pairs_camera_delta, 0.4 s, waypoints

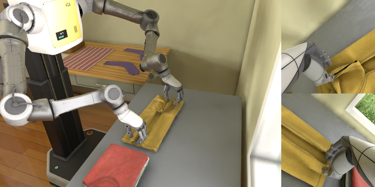R -22 192 956, -3 83 56, 90 26 -34, 24, tips 15 30 134, 25 71 135, 6 71 136, -11 72 131. L 167 40 1162, -4 82 57, -90 -28 34, 25, tips 15 -30 134, 25 -71 135, 6 -72 135, -11 -72 132. Base. Camera 700, -5 -85 -53

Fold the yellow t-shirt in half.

R: position x=+21 y=+1 z=-12 rotation rx=-1.7 ry=+1.9 rz=-3.0 grip=+5 thumb thumb_x=+0 thumb_y=-3 thumb_z=+0 index index_x=+0 index_y=+3 index_z=+0 middle middle_x=+0 middle_y=+3 middle_z=+0 ring ring_x=+0 ring_y=+2 ring_z=+0 | L: position x=+24 y=+2 z=-12 rotation rx=-2.1 ry=+2.3 rz=-3.3 grip=+5 thumb thumb_x=+0 thumb_y=+3 thumb_z=+0 index index_x=+0 index_y=-2 index_z=+0 middle middle_x=+0 middle_y=-2 middle_z=+0 ring ring_x=+0 ring_y=-2 ring_z=+0
